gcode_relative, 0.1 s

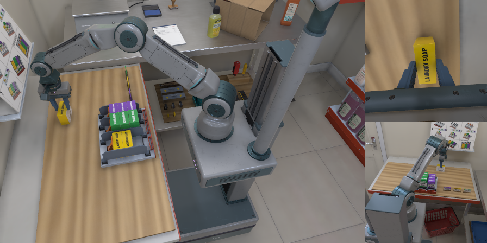R 665 -217 76, 0 0 -100, 100 -7 0, 36. Base. Camera 379 640 918, -18 -62 -77, -97 23 4

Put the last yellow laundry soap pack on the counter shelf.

G91 G1 X0.0 Y0.0 Z0.0 A0.0 B0.2 C-0.2 S25.5
